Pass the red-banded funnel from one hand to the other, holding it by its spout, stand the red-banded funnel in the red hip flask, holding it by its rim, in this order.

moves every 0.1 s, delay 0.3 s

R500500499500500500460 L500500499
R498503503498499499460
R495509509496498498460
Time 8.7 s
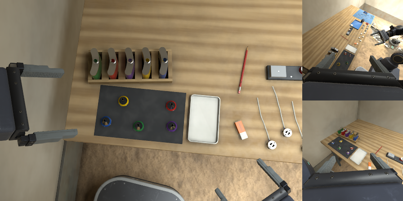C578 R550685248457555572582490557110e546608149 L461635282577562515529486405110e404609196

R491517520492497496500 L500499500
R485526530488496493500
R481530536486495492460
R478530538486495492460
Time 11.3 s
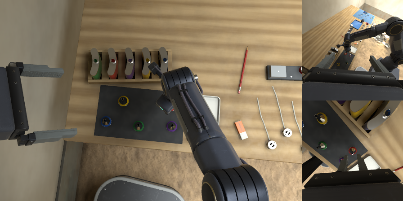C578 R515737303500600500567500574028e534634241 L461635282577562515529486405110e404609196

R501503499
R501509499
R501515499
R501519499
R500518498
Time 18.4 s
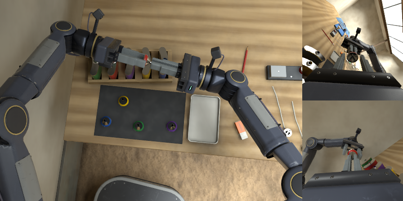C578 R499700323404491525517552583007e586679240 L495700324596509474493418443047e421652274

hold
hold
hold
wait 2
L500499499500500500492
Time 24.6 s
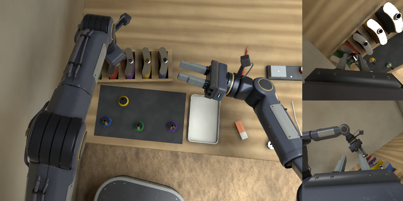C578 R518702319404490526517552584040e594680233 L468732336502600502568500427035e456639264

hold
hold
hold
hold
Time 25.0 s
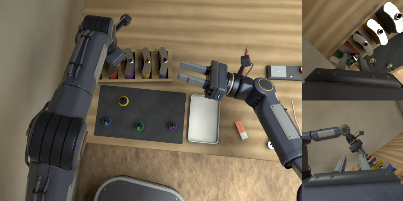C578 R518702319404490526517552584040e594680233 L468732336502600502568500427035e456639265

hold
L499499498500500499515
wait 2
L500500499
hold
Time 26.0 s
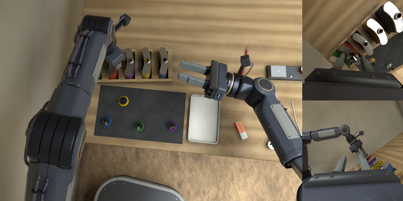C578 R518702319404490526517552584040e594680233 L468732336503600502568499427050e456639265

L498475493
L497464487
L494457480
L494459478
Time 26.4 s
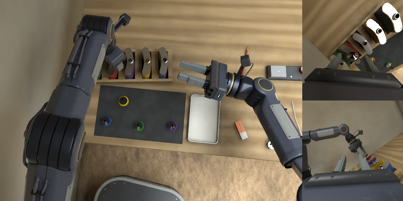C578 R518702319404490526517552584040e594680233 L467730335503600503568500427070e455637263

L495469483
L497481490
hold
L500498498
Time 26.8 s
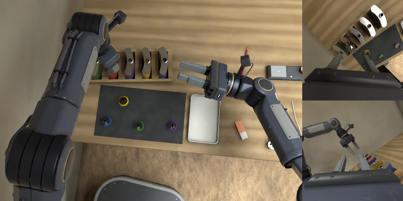C578 R518702319404490526517552584040e594680233 L466713328503600503568500427070e452626254

hold
hold
hold
hold
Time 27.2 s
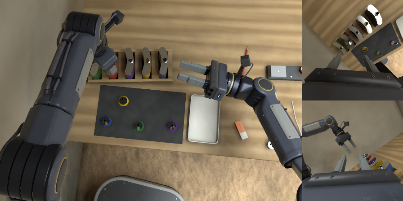C578 R518702319404490526517552584040e594680233 L465709326503600503568500427070e451623251

hold
hold
hold
hold
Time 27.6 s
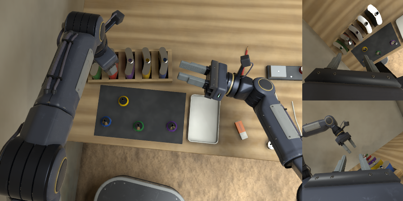C578 R518702319404490526517552584040e594680233 L465709326503600502568500427070e451623251

hold
hold
hold
hold
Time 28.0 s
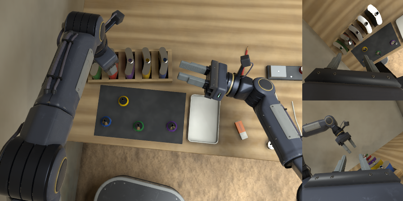C578 R518702319404490526517552584040e594680233 L465709326503600502568500427070e451623251

done
